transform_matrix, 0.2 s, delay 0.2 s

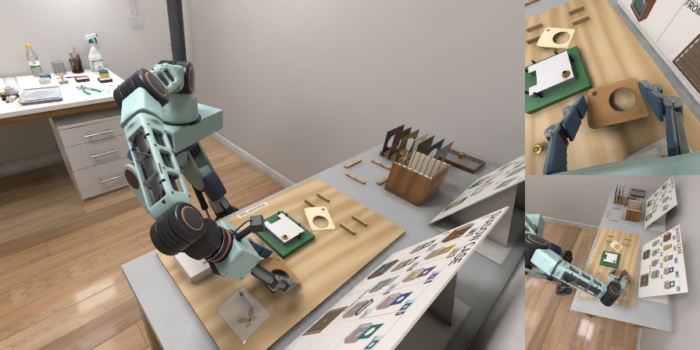R 607 -319 846, 39 60 -70, 86 -52 3, 92. Base. Camera 781 -732 1379, -40 74 -54, 86 50 5
matrix: 0.342 0.856 0.388 0.607 0.610 -0.516 0.602 -0.319 0.715 0.031 -0.698 0.846; gripper: 0.092
base: 0.000 0.000 0.000

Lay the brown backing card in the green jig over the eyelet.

matrix: 0.494 0.672 0.552 0.600 0.475 -0.740 0.476 -0.303 0.729 0.027 -0.684 0.865; gripper: 0.090
